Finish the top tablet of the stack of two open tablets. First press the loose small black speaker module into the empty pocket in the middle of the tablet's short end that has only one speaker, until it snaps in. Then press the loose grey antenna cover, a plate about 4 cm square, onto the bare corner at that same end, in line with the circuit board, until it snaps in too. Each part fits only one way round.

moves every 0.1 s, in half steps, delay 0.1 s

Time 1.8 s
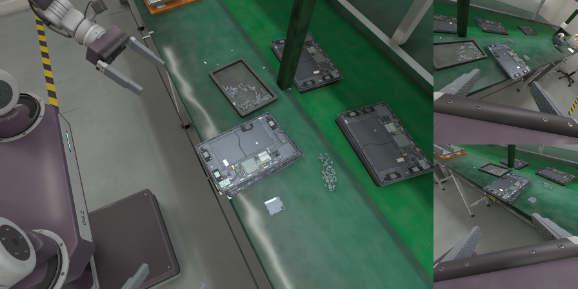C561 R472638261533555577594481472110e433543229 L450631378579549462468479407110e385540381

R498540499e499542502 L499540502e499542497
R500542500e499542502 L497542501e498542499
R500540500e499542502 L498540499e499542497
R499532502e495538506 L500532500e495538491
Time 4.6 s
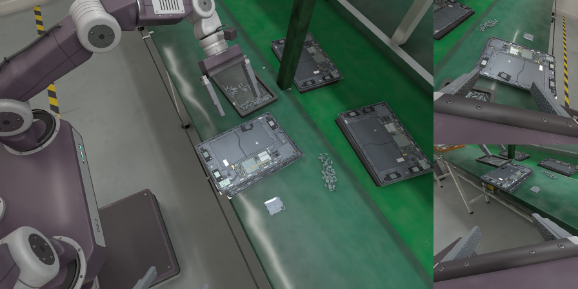C561 R472652261533555577594481472110e432558230 L508653370538570439416499446110e428592381

hold
hold
hold
hold
hold
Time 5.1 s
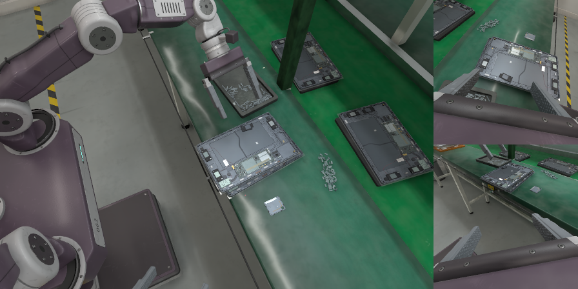C561 R472652261533555577594481472110e432558230 L509653370539570440416500446110e428592381

L497496501
hold
hold
hold
L504512487500504500460
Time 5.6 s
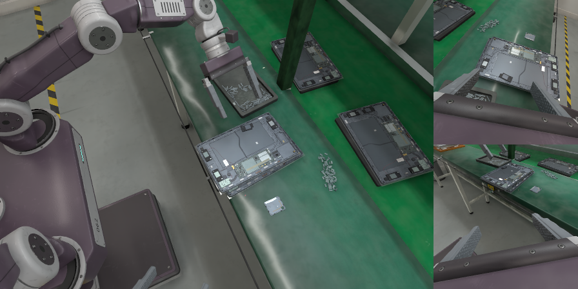C561 R472652261533555577594481472110e432558230 L509653370539569440416500446110e428592381

L512528470500508500460
L517540461500510500460
L517542461500508500462
L511534472500506500500
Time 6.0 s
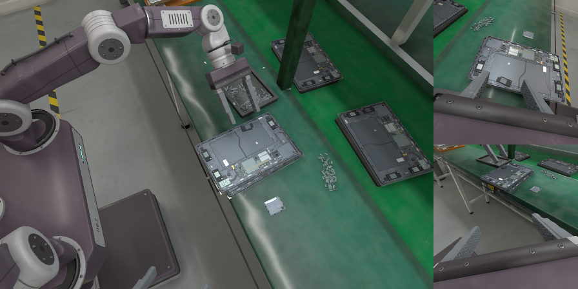C561 R472652261533555577594481472110e432558230 L512659364535570438413499450055e431598379

L509524482500504500500
L504516491
L500512496
hold
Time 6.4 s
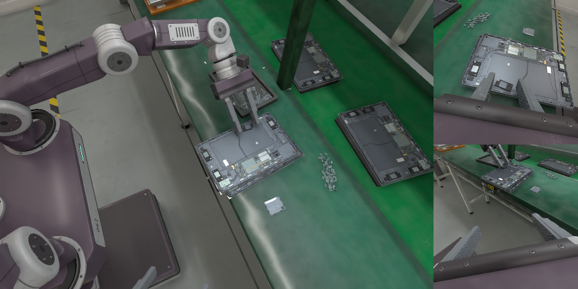C561 R472652261533555577594481472110e432558230 L513665360533570437412499453048e434605378

L500500500
hold
hold
L497498501
